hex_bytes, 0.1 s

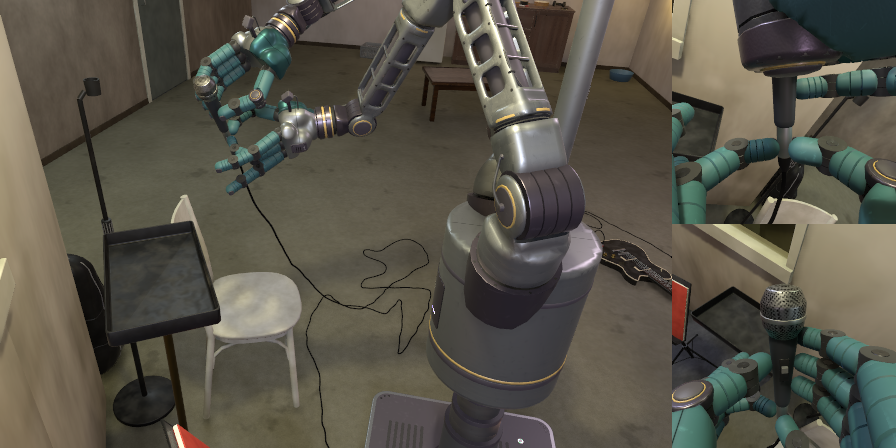R -270 408 1226, -57 59 -57, -79 -22 56, 25, tips 0 -29 231, 37 26 234, 0 24 234, -37 22 235. L -263 503 1268, -99 15 -7, -14 -48 87, 10, tips 0 20 208, 37 -125 232, 0 -18 210, -37 -142 224. Camera 1794, 2 51 86, 100 -4 0

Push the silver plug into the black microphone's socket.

800800800800800800F338008008008008008008008008008008008007F17FF7FB800800800FFF800800800800800800800800800800800800
